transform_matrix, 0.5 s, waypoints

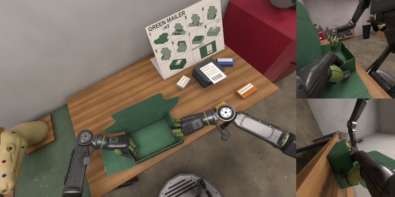R 431 -124 40, 51 51 -69, -24 86 45, 17, tips 15 33 123, 23 67 125, 6 64 124, -10 42 59, -22 41 54. L 411 113 30, -55 -19 -81, 6 96 -27, 0, tips 18 -43 124, 19 -56 125, 4 -52 125, -13 -47 121, -28 -50 109. Base. Camera 263 -31 729, 48 -6 -88, -42 -89 -17
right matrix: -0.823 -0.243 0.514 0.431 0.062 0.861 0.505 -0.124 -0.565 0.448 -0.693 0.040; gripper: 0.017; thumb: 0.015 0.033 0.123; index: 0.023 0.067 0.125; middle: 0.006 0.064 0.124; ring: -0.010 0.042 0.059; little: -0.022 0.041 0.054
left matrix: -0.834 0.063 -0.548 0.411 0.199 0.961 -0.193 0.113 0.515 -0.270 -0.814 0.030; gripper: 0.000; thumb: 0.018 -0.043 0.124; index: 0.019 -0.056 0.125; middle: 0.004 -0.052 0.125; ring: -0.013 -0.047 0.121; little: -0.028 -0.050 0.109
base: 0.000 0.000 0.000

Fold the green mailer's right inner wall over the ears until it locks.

right matrix: -0.826 -0.188 0.532 0.433 0.053 0.913 0.404 -0.125 -0.562 0.362 -0.744 0.026; gripper: 0.001; thumb: 0.018 0.056 0.113; index: 0.021 0.052 0.120; middle: 0.006 0.052 0.119; ring: -0.010 0.043 0.058
left matrix: -0.806 0.048 -0.590 0.408 0.191 0.964 -0.184 0.113 0.560 -0.261 -0.787 0.023; thumb: 0.018 -0.070 0.110; index: 0.019 -0.041 0.119; middle: 0.005 -0.043 0.120; ring: -0.012 -0.044 0.119
